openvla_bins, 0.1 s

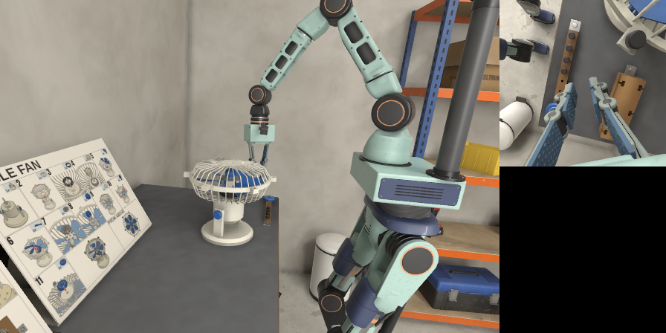R 30 33 1088, -2 99 16, -91 5 -42, 22. Base. Camera 449, 7 -96 -26

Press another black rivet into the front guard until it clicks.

138 141 134 128 128 128 41 128 128 128
